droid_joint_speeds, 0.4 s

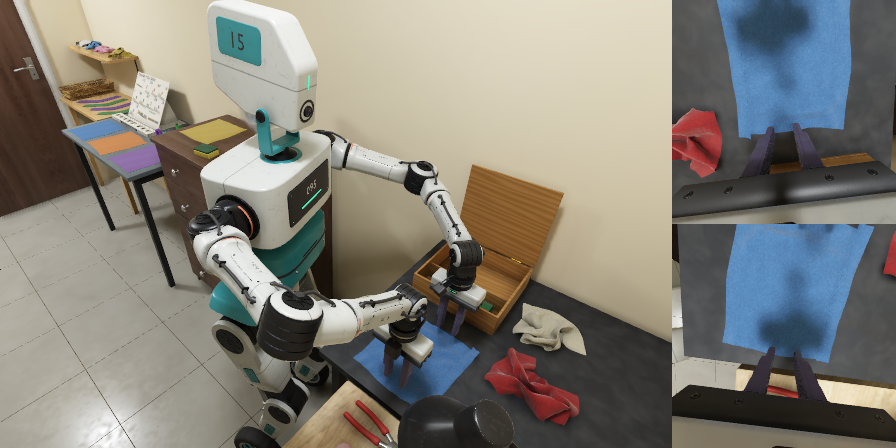R joints 97 32 -119 101 92 -65 -6, 445 -150 48, -1 0 -100, 95 -30 -1, 34. L joints 80 13 -93 69 83 -82 -50, 528 55 49, 0 0 -100, -95 30 0, 34. Torso joints 367. Base. Camera 543 -703 883, -35 74 -58, 91 42 0

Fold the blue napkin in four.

[-0.11, -0.02, -0.03, -0.05, -0.09, 0.08, 0.15, 0.74, -0.09, -0.04, -0.03, -0.09, -0.06, 0.08, -0.15, 0.74, 0.000, 0.000, 0.000, 0.000]
